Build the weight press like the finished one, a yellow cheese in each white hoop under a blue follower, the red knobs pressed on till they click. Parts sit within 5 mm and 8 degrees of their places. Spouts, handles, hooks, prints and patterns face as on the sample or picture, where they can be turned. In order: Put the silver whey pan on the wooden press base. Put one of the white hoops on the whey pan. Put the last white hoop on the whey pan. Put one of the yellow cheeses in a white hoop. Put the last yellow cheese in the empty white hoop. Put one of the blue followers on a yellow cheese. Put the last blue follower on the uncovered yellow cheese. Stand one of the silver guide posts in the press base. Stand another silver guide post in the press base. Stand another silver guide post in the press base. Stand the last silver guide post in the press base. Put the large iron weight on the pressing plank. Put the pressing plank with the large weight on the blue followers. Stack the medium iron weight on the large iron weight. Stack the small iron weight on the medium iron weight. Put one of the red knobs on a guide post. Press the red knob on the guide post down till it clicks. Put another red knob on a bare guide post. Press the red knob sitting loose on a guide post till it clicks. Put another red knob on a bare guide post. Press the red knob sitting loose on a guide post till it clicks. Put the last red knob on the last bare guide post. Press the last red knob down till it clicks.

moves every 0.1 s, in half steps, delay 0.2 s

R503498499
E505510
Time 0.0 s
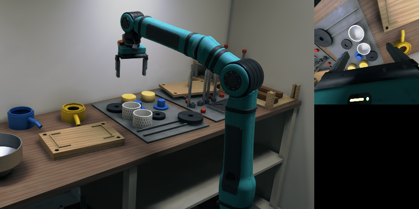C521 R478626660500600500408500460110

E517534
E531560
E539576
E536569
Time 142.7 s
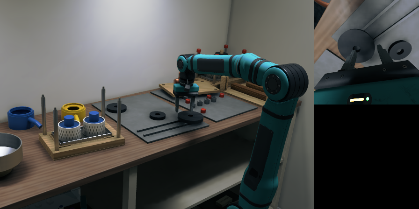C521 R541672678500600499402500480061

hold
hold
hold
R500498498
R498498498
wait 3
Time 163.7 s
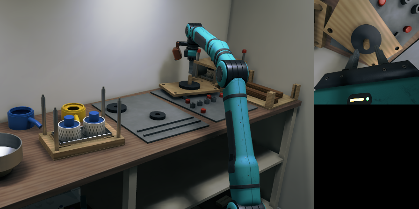C521 R556653785500600500488500401046

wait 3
R500518498
R500540500
R500558500
R500564500
R500556498
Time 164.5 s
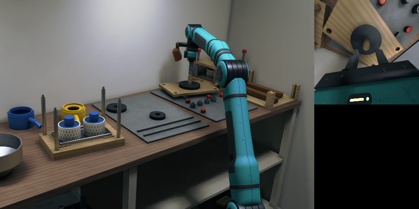C521 R556657785500600500488500401046

R500544498
R500526498
hold
hold
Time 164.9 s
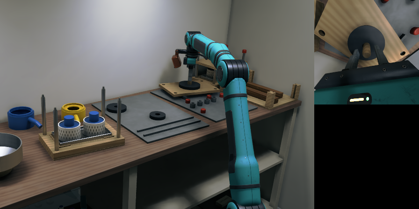C521 R556666785500600500488500401046

R500498496500500500460
R500498498500500500460
R500496498500500500460
R500496498500500500476
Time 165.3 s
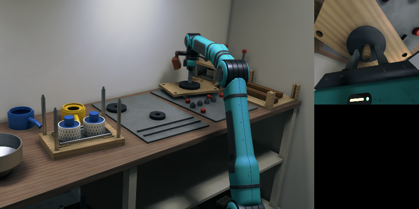C521 R556667785500600500488500401035

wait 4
R493468491
R486440480
R466418450
R446408420502498502500
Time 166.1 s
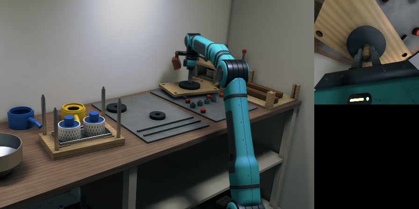C521 R556667785500600500488500401022

R427404396
R419416387
R417426382502498500500
R417436380
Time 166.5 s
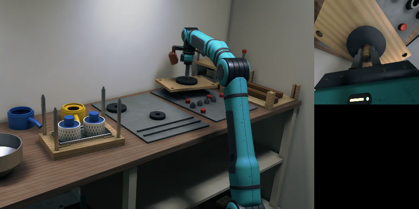C521 R548655773500600500489500401022

R415440380502496500500
R415440380
R416442380500496500500
R416444379
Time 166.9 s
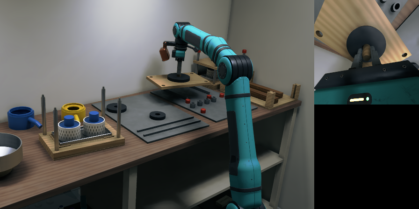C521 R534647755500600500490500400022

R417444379
R415442381500498500500
R415442381
R416442381500496500500
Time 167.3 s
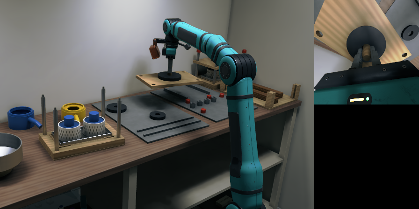C521 R521640736500600500491500400022

R416444380
R416444380
R417444382
R417444379502498502500
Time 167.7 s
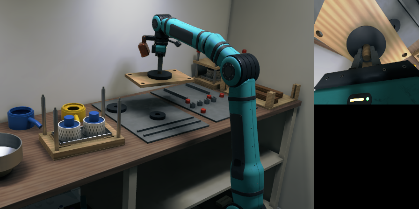C521 R507633717501600500493500400022

R417444379502496502500
R416444381
R416442381500496500500
R417444383
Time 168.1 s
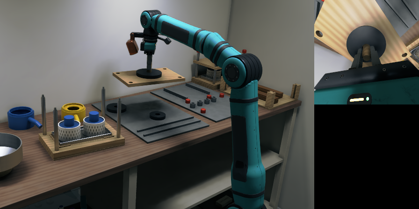C521 R494627699500600500494500400022

R417448380
R416452380500498500500
R416460378
R414470378500496500500
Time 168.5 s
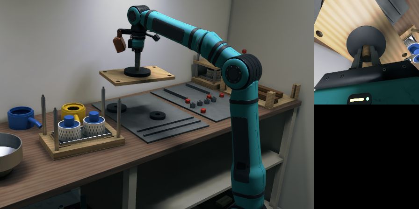C521 R480620680501600500495500400022

R414478378
R413480377
R414480377500498502500
R412482375500496502500
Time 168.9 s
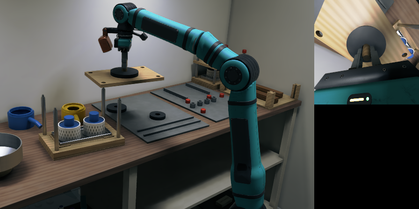C521 R467618661501600500497500400022

R414482375
R412480374
R413480376500498500500
R414482378
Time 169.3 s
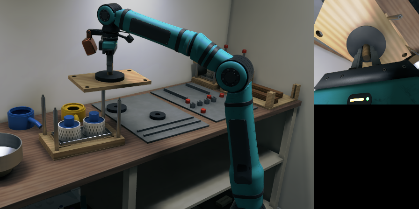C521 R453617642500600500498500400022

R416486381500496500500
R424490389
R439498411
R458502436
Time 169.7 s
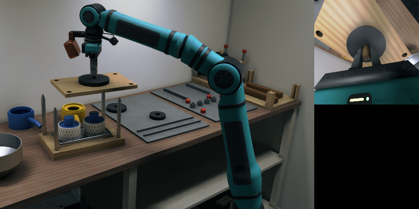C521 R439616623501600500499500400022

R476506462
R490506482
hold
hold
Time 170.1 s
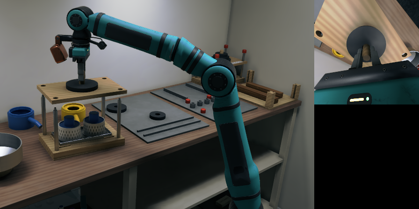C521 R432618613500600500500500400022

R502488498
hold
hold
hold
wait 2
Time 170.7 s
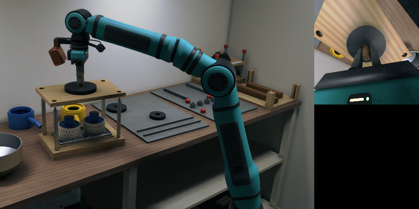C521 R431620612501600500500500400022

R506486500
hold
R506484500
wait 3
R506506498
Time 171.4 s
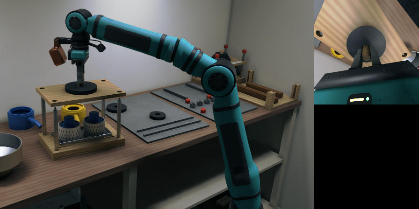C521 R432620613501600500500500400022

R506526498
R506548498
R504560500
R504570500
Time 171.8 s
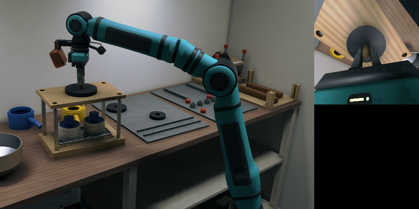C521 R432625613500600500500500400022

R504570500
R506562498
R506546498
R504524498
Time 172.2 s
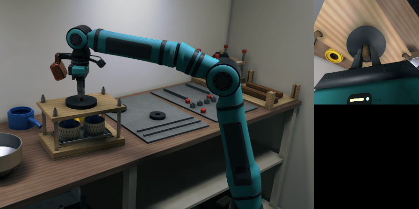C521 R432638613500600500500500400022

hold
hold
hold
R504498500500500500520
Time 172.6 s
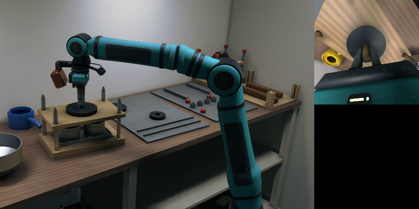C521 R432642613500600500500500400022

hold
hold
hold
hold
R502500498
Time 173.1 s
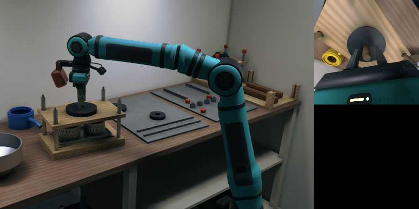C521 R432642613500600500500500400042

hold
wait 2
R502468498
R506434500
R518400504
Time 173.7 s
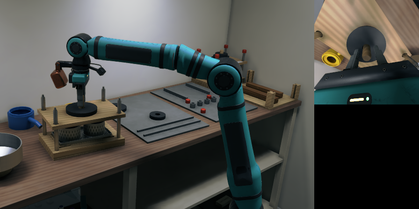C521 R432643613501600500500500400042

R534388514
R560408540
R580440566500500500510
R586470594
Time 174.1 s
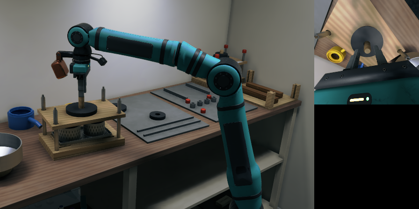C521 R435628614500600500500500400042

R580488614500500500511
R568494626
R558498634502500500512
R550502638
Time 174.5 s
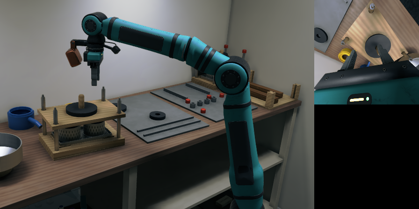C521 R447623629500600499500499400063

R546508638502500500511
R540524636
R534540634502500500512
R528562626
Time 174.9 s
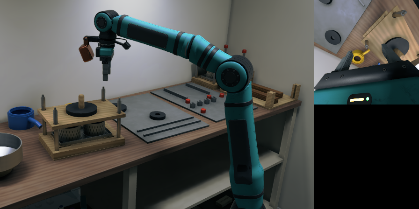C521 R455624650500600500500500400086

R522580618502498500509
R518590610
R516596606500500500503
R511598606
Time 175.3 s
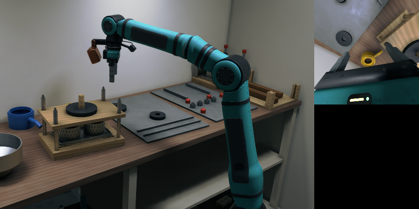C521 R459634670500600500500500400107

R507598606
R504598604
R502600602
R500600588
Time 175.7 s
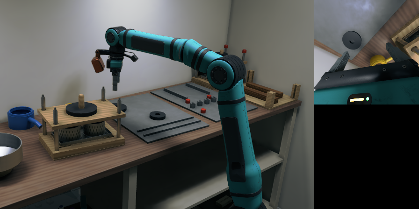C521 R460650687500600499500499400110

R498600572
R500586544
R500568522
R502546508
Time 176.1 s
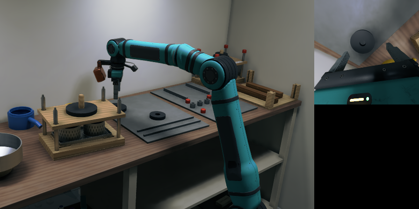C521 R459667701500600499500499400110

R502530502
R502516500
hold
hold
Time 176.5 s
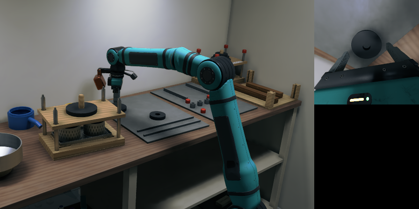C521 R459675703500600500500500400110

hold
hold
R502516500
R502534500
R502544500
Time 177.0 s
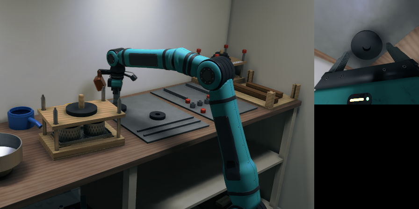C521 R459675703500600500500500400110

R504538498
R504522498
R504510498
hold
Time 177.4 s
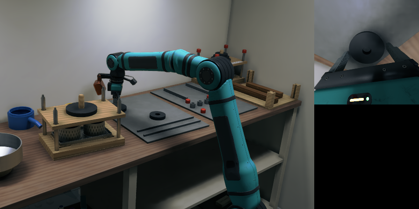C521 R459682703500600500500500400110

R502498500500500500460
R502498500500500500460
R502496498500500500460
R502496498502500500490
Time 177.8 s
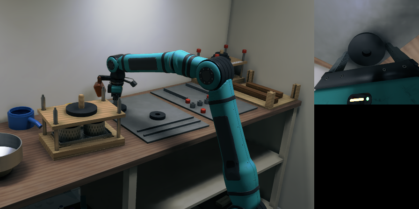C521 R459683703500600500500500400099

R502496498502500500490
R502496500500500500490
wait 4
R502496498
hold
hold
R496468492
R488438482
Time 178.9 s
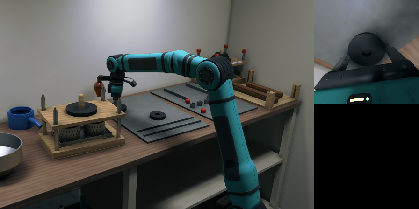C521 R459683703501600500500500400099

R470406460
R454388438
R440388418
R436394406
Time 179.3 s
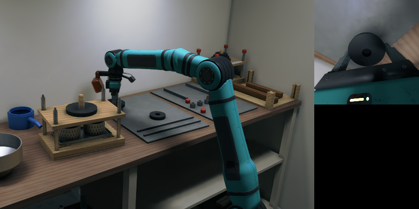C521 R455673698500600500500500400099

R436398400
R440400396
R444400394
R448400390
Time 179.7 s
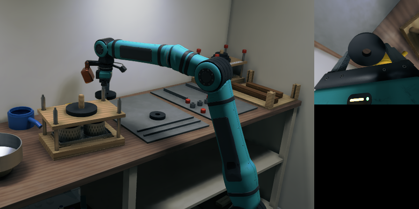C521 R445657683501600500500500400099

R454400388
R458402384500500502500
R464410378
R470418372
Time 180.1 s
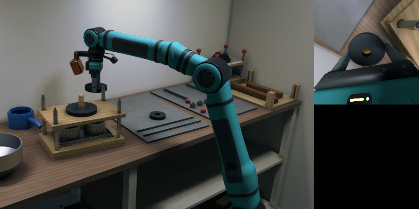C521 R437643666501600500500500400099

R476432364
R482444358
R488452354
R494456352
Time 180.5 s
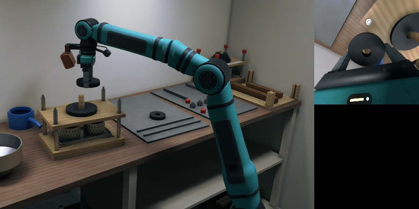C521 R432632645500600500500500400099

R502464354
R508472364
R510486390
R510498422
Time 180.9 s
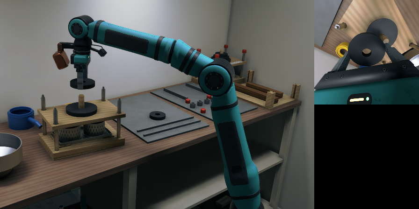C521 R431627623500600500500500400099

R508506454
R506510476
hold
R504500496
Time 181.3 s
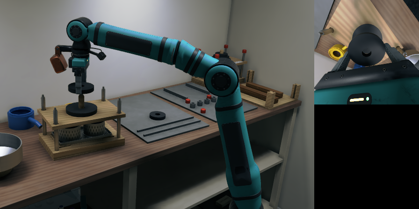C521 R432628613500600500500500400099

hold
hold
hold
R504512500
R504534500
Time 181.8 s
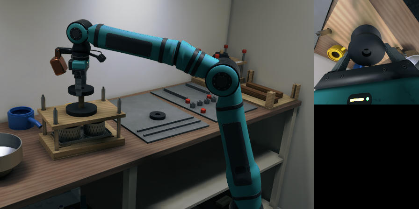C521 R432629612500600500500500400099

R504558500
R504570500
R504568498
R504556498
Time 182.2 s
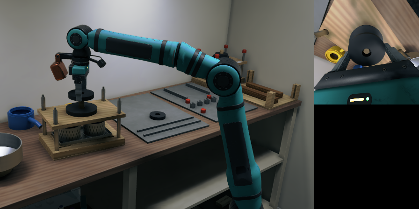C521 R432638613500600500500500400099

R504534498
hold
hold
hold
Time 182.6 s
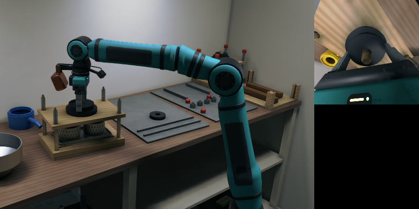C521 R432646613500600500500500400099

R502494500
hold
R502498500500500500511
hold
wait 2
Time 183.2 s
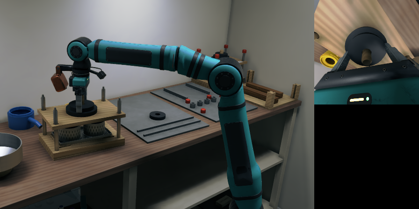C521 R432646613500600500500500400110

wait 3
R512472502
R526448510
R560434526
R590436542
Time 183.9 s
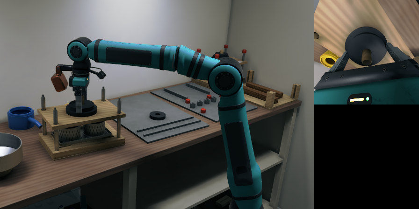C521 R433645613500600500500500400110

R612444556
R618452566502500500496
R618464576
R616480584502500500497
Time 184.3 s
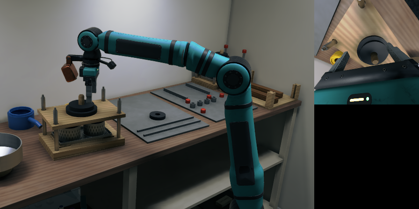C521 R446635620500600500500500400110

R612504590500500500500
R606526594
R598546594
R592560594502500500496
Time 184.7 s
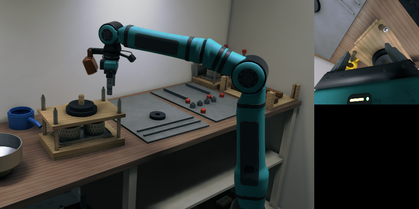C521 R464633633500600500500500400103

R590566594
R588568596502500500497
R586570598
R584570598
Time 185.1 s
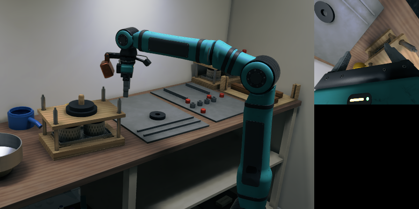C521 R478643648500600500500500400096

R584570598
R584570596
R586572596
R586572594
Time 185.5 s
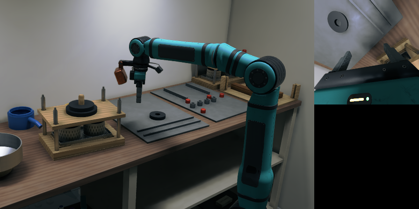C521 R491654664500600500500500400096

R582572588
R576568576
R558560558
R542550538
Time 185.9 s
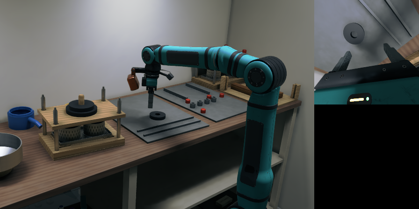C521 R504666679499600500500500400096

R524536520
R512526508
hold
R502506500
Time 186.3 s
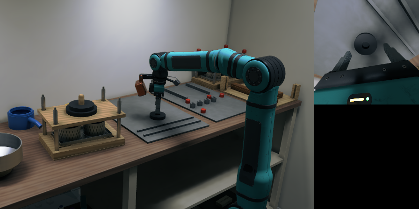C521 R510674685500600500500500400096

hold
hold
hold
hold
